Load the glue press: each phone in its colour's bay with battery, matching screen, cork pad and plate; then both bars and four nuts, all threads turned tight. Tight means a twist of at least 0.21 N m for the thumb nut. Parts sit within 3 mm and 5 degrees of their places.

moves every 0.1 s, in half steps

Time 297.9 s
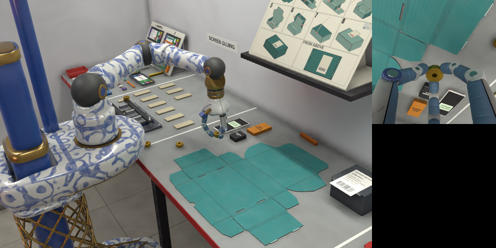C528 R517681573501600501455499590024t500480646i518510646m483510646e453617623

Re503368478
Re504374464
Re508380452
Re511392443
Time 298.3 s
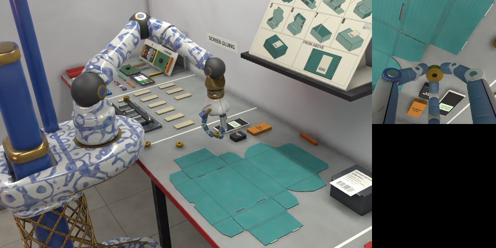C528 R517682573500600501455499589024t500480646i518510646m483510646e454589615

Re513402436
R500498500e515414431
Re516426426
Re518438426
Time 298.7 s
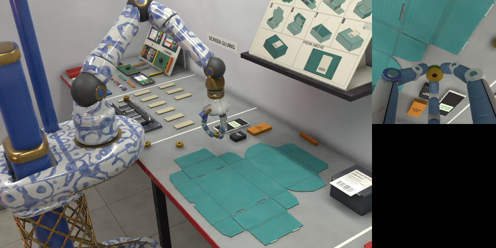C528 R517682573501600501455500589024t500481646i518510646m483510646e458570600

Re518448426
Re517458428
Re516466433
Re517472436
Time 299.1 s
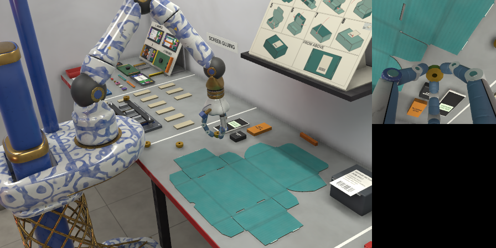C528 R517681573501600500455500589024t500481646i518510646m483510646e461560584

Re516478437
R502498499e512486455
Re504496482
hold
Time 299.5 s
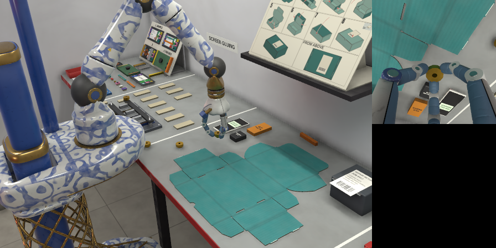C528 R517681573500600500455500589024t500481646i518510646m483510646e463557575

hold
hold
hold
R500488500e500486500
R500472500e500470500
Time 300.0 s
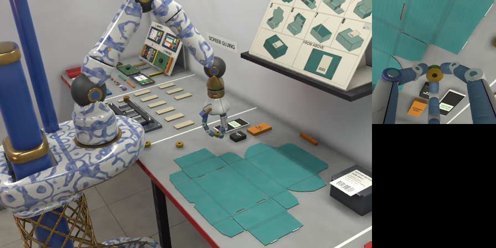C528 R517680573500600501455500589024t500481646i518510646m483510646e463556575

R499462498t500506498i489495495e500460500
R499464498e501462502
R500472500e500472500
Re500488500
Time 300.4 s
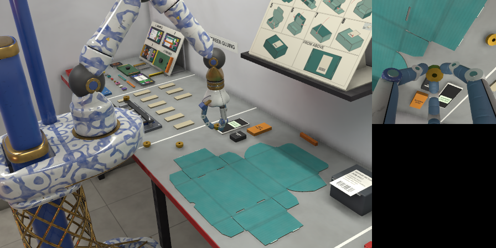C528 R517673573500600501455500589024t500480646i517510646m483510646e463548575

hold
hold
hold
R478498516500490500500
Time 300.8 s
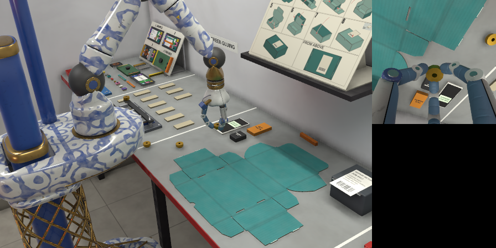C528 R516673574500600501455500589024t500480646i517510646m483510646e463548575

R456498533500476500500
R436500546500458500500
R425500557500442500500
R420500561498430501500
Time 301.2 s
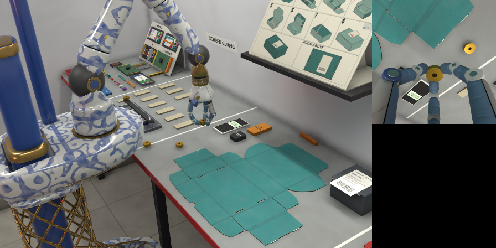C528 R502673585501600500426500567024t500480646i517510646m483510646e457544576

R419498563498422501500
R420498561501418502500
R418500561501412502500e467486510
R418500561499410503500e467490514
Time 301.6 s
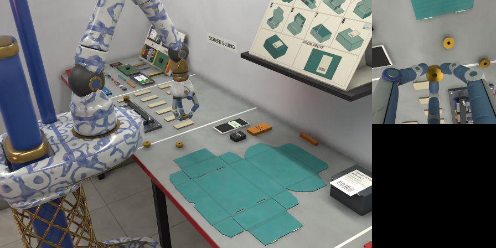C528 R484673598500600500400500508024t500480646i517510646m483510646e449540577

R419500563499410503500
R420498561501412502500e485494501
R418498561501414502500e493496498
R420500561501422502500e496502506
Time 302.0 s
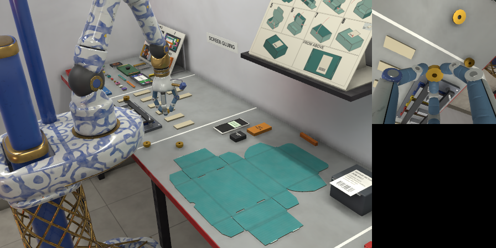C528 R466673612500600499417499444024t500480646i517510646m483510646e444539579

R421502563501430502500e498506511
R424508559501440502500e500512523
R430518553501450502500
R452532537501470502500
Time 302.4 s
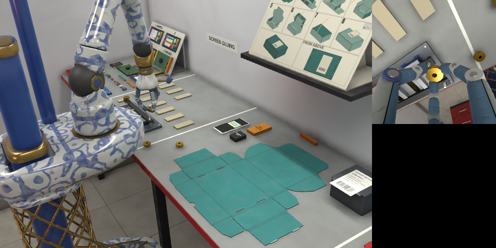C528 R450676624500600498448498415024t500480646i517510646m483510646e443541585

R477538519501490502500
R493526505
hold
R501500497
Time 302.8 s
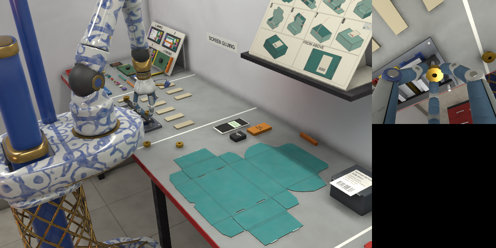C528 R448680625499600499449498414024t500480646i517510646m483510646e444545590

hold
hold
hold
R501504504502500499500
R502510506504500499500
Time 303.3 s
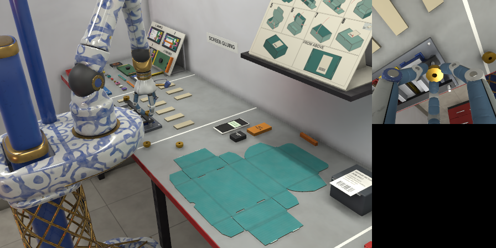C528 R448681626499600499449499414024t500480646i517510646m483510646e444545590

R501514504
R501514502
R501512502
R500512500
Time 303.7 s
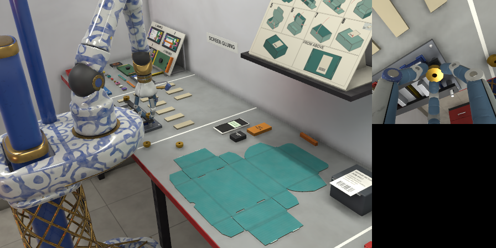C528 R448684626500600500449500414024t500480646i517510646m483510646e444547593

hold
hold
Ri490493495
hold
R500500500500508500500
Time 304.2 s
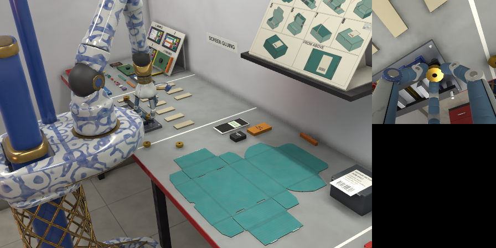C528 R448685626500600500449500414024t500481646i518510646m483510646e444547594

R500500500500548500500
R498500501500588500500
R498500501500606500500
R500500500500610500500i488496495m508495496
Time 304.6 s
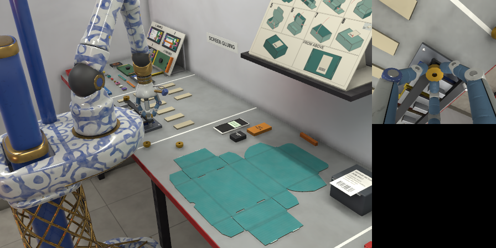C528 R448685626500600500411500454024t500480646i519509646m484510646e440547595

R500500500500610500500e463500515
R500500500500610500500
R498500501500608500500
R498500501500610500500
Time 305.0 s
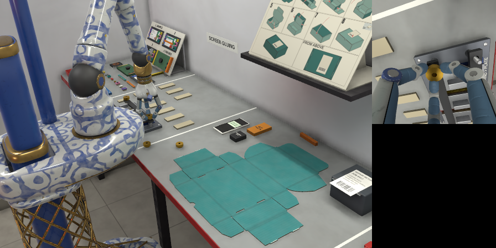C528 R448685626500600500403500526024t500480646i518509646m483510646e433547598

R498500501500610500500
R498500501500610500500
R500500500500608500500
R498500501500608500500e461508516
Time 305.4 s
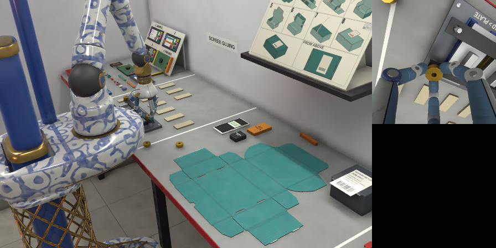C528 R448685626501600500464500593024t500480646i518509646m483509646e427548601

R498500501500610500500
R499500503500610500500
R501500502500610500500
R500500500500610500500
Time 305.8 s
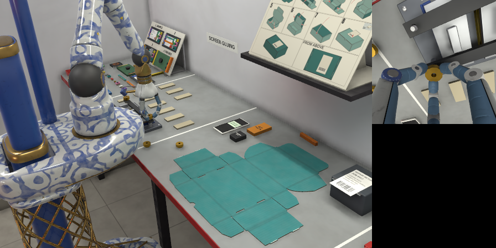C528 R448685626500600499546501589024t500479646i517509646m482509646e419550604

R500500500502608499500e459514517
R500500500502608499500
R498500501500608500500
R500500500500610500500
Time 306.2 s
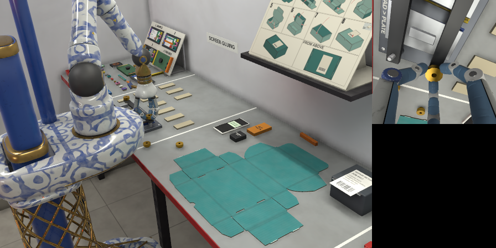C528 R448685626500600499597501526024t500480646i517510646m482509646e411553608

R500500500500610500500
R500500500500610500500e462522514
R500500500500610500500
R500500500499610498500
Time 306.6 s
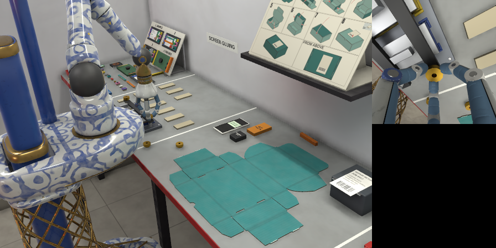C528 R448685626499600500584500446024t500480646i517510646m482510646e403557611

R500500500499610498500
R500500500500610500500t500505498i492496496m506496497e467522510
R500500500500610500500t500502499i497499499m502498499
R500500500500602500500t500499500i500501500m499500500
